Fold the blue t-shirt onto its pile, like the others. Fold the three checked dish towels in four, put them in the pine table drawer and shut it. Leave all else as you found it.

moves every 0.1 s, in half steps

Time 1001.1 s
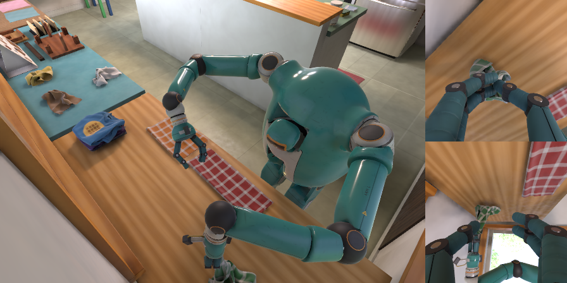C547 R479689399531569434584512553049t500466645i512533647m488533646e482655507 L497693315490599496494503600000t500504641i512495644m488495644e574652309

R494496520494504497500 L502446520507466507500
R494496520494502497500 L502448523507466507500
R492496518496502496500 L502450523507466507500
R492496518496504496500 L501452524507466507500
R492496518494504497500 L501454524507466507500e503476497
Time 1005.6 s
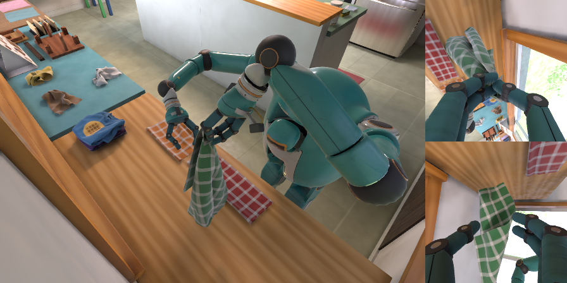C547 R472679412534546418589511543049t500466645i512533647m488533646e491659524 L498612356451587496425455452000t500503641i512495644m488495644e574603320

hold
hold
hold
hold
E498497
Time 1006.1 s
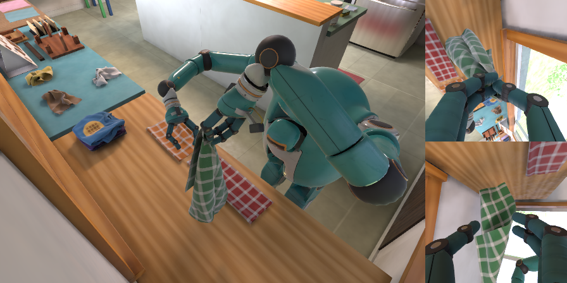C547 R472679412534546418589511543049t500466645i512533647m488533646e491659524 L498612356451587496425455452000t500503641i512495644m488495644e574603320

E484481
E465457
E450439
E452441
E468461
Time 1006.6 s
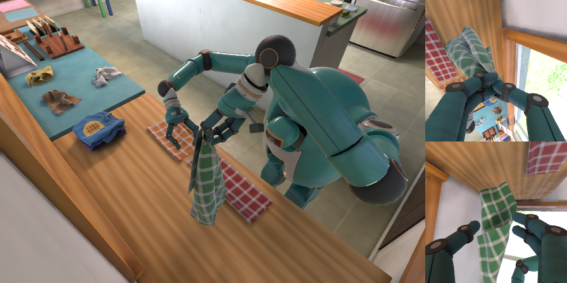C547 R472680412534546418589511543049t500466645i512533647m488533646e491659524 L498612356451587496425455452000t500503641i512495644m488495644e574603320

hold
hold
hold
hold
hold
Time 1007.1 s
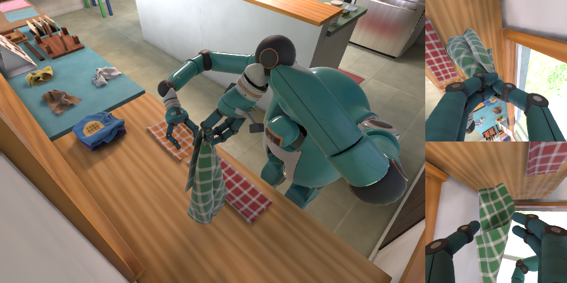C547 R472680412534546418589511543049t500466645i512533647m488533646e491659524 L498612356451587496425455452000t500503641i512495644m488495644e574603320

hold
hold
hold
hold
hold
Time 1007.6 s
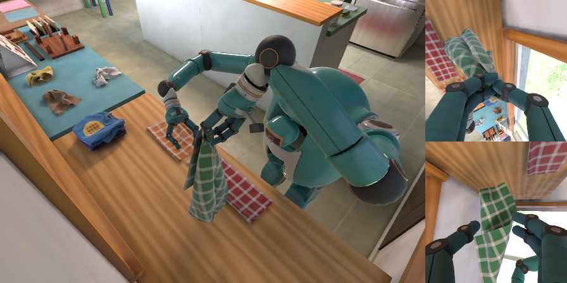C547 R472680412534546418589511543049t500466645i512533647m488533646e491659524 L498612356451587496425455452000t500503641i512495644m488495644e574603320

hold
hold
hold
hold
hold
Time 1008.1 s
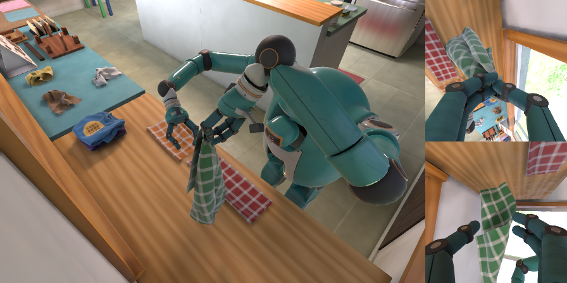C547 R472680412534546418589511543049t500466645i512533647m488533646e491659524 L498612356451587496425455452000t500503641i512495644m488495644e574603320

hold
hold
hold
hold
hold
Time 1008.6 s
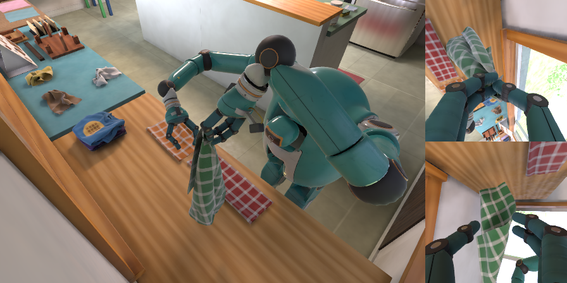C547 R472680412534546418589511543049t500466645i512533647m488533646e491659524 L498612356451587496425455452000t500503641i512495644m488495644e574603320

hold
hold
hold
hold
hold
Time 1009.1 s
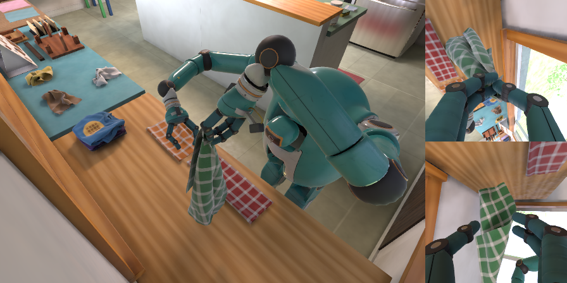C547 R472680412534546418589511543049t500466645i512533647m488533646e491659524 L498612356451587496425455452000t500503641i512495644m488495644e574603320

hold
hold
hold
hold
hold
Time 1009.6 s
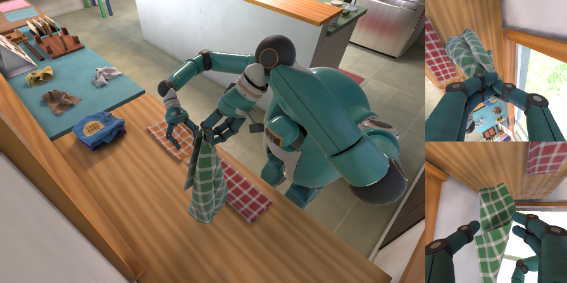C547 R472680412534546418589511543049t500466645i512533647m488533646e491659524 L498612356451587496425455452000t500503641i512495644m488495644e574603320

hold
hold
hold
hold
hold
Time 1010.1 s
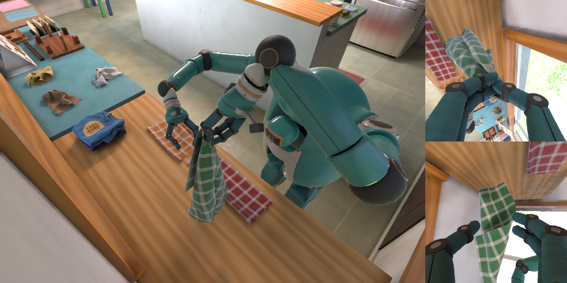C547 R472680412534546418589511543049t500466645i512533647m488533646e491659524 L498612356451587496425455452000t500503641i512495644m488495644e574603320

hold
hold
hold
hold
hold
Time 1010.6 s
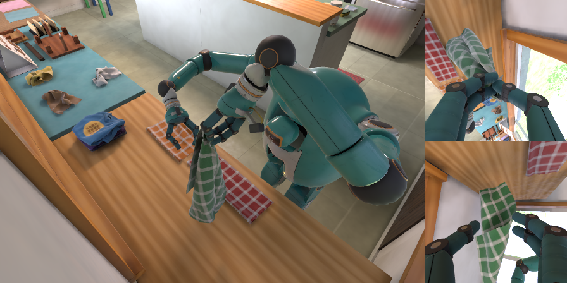C547 R472680412534546418589511543049t500466645i512533647m488533646e491659524 L498612356451587496425455452000t500503641i512495644m488495644e574603320

hold
hold
hold
hold
hold
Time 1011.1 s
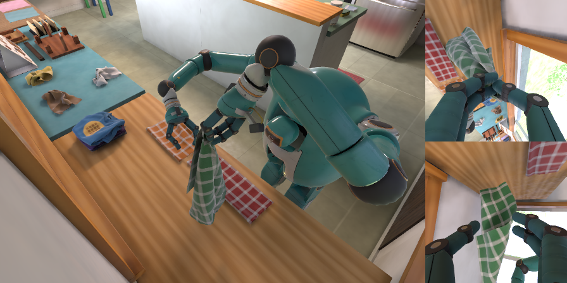C547 R472680412534546418589511543049t500466645i512533647m488533646e491659524 L498612356451587496425455452000t500503641i512495644m488495644e574603320

hold
hold
hold
hold
hold
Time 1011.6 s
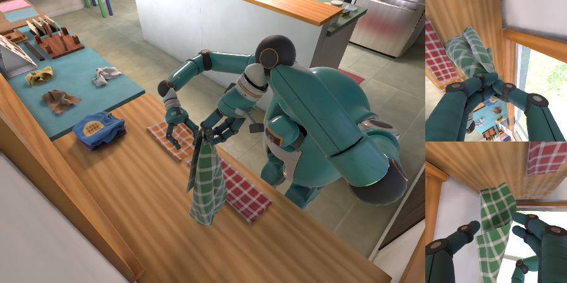C547 R472680412534546418589511543049t500466645i512533647m488533646e491659524 L498612356451587496425455452000t500503641i512495644m488495644e574603320

hold
hold
hold
hold
hold
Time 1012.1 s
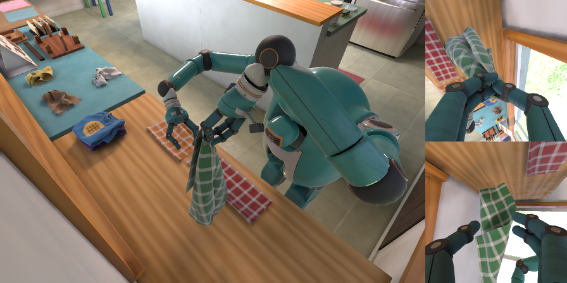C547 R472680412534546418589511543049t500466645i512533647m488533646e491659524 L498612356451587496425455452000t500503641i512495644m488495644e574603320

hold
hold
hold
hold
hold
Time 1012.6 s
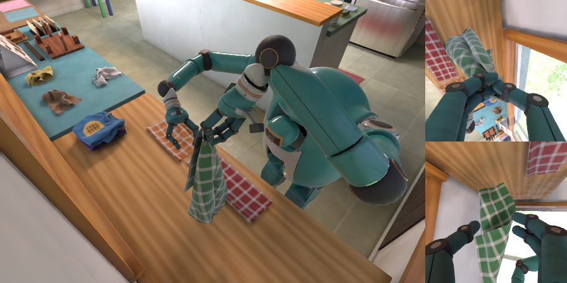C547 R472680412534546418589511543049t500466645i512533647m488533646e491659524 L498612356451587496425455452000t500503641i512495644m488495644e574603320

hold
L502500501496510499500
L502500501493520500500
L502500501493522500500
L502498501493524500500
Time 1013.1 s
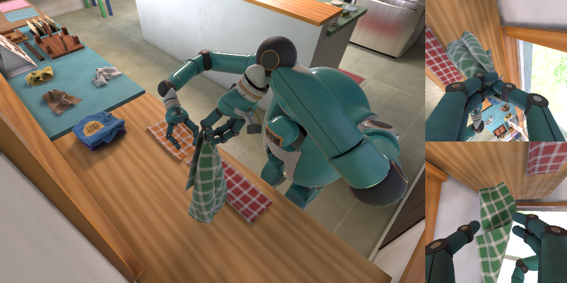C547 R472680412534546418589511543049t500466645i512533647m488533646e490659524 L498612356450587499419453465000t500503641i512495644m488495644e574603319

L502498501491524499500
L502500501491524499500
L501500503491524499500
L500500500492524502500
L502500501492524502500t500481489
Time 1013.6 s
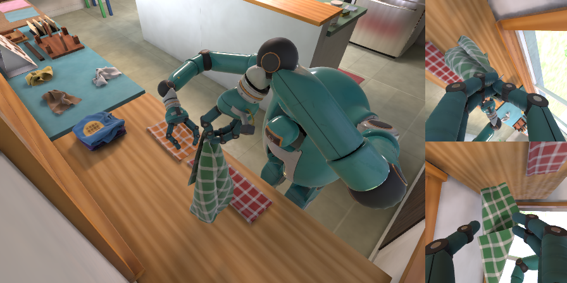C547 R472680412534546418589511543049t500466645i512533647m488533646e491659524 L498612357451587503413451488000t500503641i512495644m488495644e574604319

L502500501491524499500
L502498501491524499500
L500500500491524499500i500517491
L500500500493524500500t500481488m500518490
L502500501493524500500i500518491
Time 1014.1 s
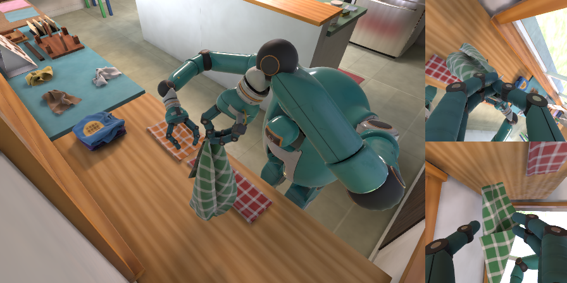C547 R472680412534546418589511543049t500466645i512533647m488533646e491659524 L498612357452588507413452512000t500503641i512495644m488494645e574605318

L502500501492524502500
L502500501492524502500
L502500501492524502500m500519490
L502500501493522503500
L500500500493522503500
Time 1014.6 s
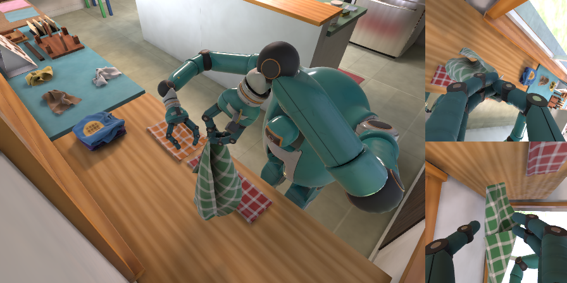C547 R472680412534546418589511543049t500466645i512533647m488533646e491659524 L499612357453587511419452534000t500503641i512495645m488494645e574607318

L500498500493524503500i500518490
L502498501492524502500t500480488
L502500501492524502500
L502500501493524503500
L500500500493524503500
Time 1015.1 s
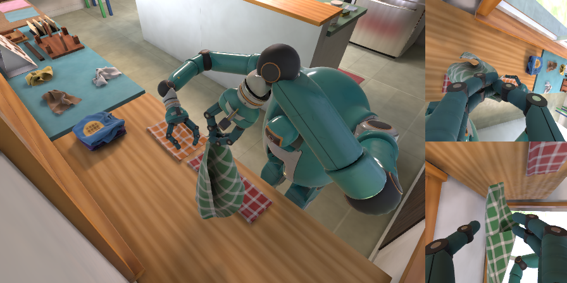C547 R472680412534546418589511543049t500466645i512533647m488533646e491659524 L499612358454587515429453553000t500503642i512495645m488494645e574608317

L501500498492524504500
L500500500492524504500
L502500501492524502500
L502500501492524502500
L502500501493524503500
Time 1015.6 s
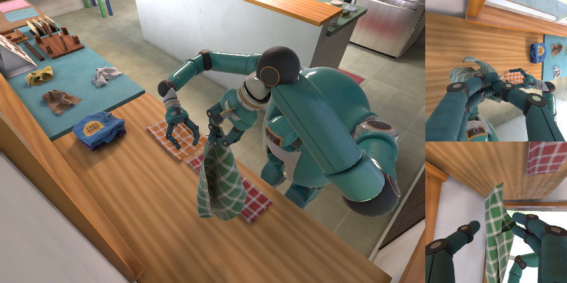C547 R472679412534546418589511543049t500466645i512533647m488533646e491659524 L499612358455587519447457573000t500503642i512495645m488494645e573609317

L500500500493522503500
hold
L500500500498504499500
hold
hold
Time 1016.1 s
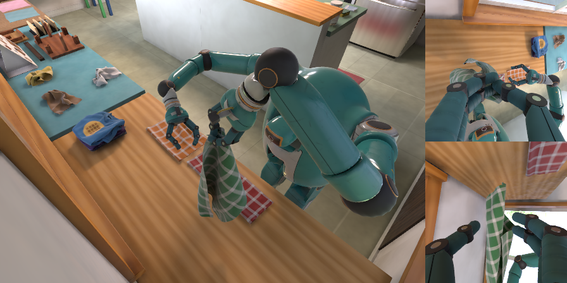C547 R472679412534546418589511543049t500466645i512533647m488533646e491659524 L500612358457588521453458578000t500503642i512495645m488494645e572610317

hold
hold
hold
L502498501
hold
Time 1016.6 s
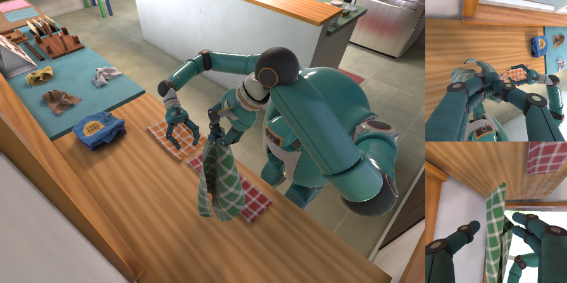C547 R472680412534546418589511543049t500466645i512533647m488533646e491659524 L500612358457588521453458578000t500503642i512495645m488494645e572610317

hold
hold
hold
hold
hold
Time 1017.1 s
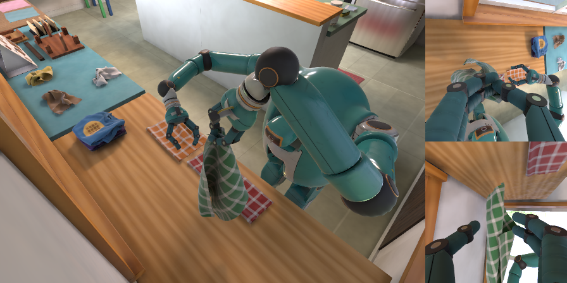C547 R472680412534546418589511543049t500466645i512533647m488533646e491659524 L500611358457588521453458578000t500503642i512495645m488494645e572609317

hold
hold
hold
hold
hold
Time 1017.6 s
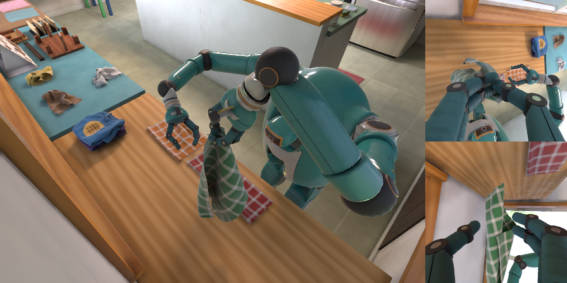C547 R472680412534546418589511543049t500466645i512533647m488533646e491659524 L500611358457588521453458578000t500503642i512495645m488494645e572609317

hold
hold
hold
hold
hold
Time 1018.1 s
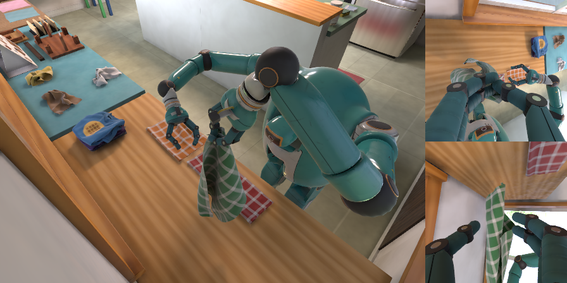C547 R472680412534546418589511543049t500466645i512533647m488533646e491659524 L500611358457588521453458578000t500503642i512495645m488494645e572609317

hold
hold
hold
hold
hold
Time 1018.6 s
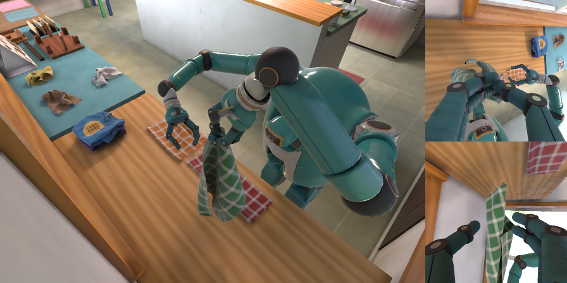C547 R472680412534546418589511543049t500466645i512533647m488533646e491659524 L500611358457588521453458578000t500503642i512495645m488494645e572609317

hold
hold
hold
hold
hold
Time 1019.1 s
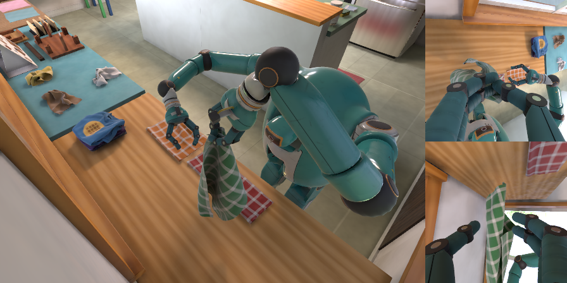C547 R472680412534546418589511543049t500466645i512533647m488533646e491659524 L500611358457588521453458578000t500503642i512495645m488494645e572609317

hold
hold
hold
hold
hold
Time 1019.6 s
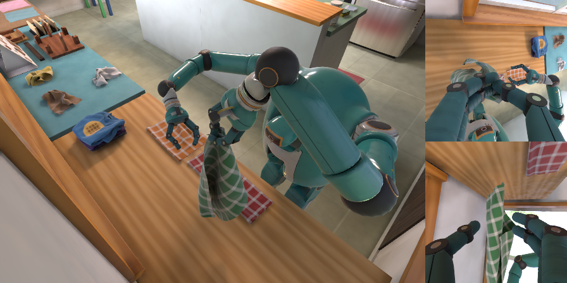C547 R472680412534546418589511543049t500466645i512533647m488533646e491659524 L500611358457588521453458578000t500503642i512495645m488494645e572609317

hold
hold
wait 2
R501498498498500499500t500501500i500499500m500499500
R503494485494494491500t500503500i500498500m500498500
R505490472488486485500t500507499i500495499m500495499
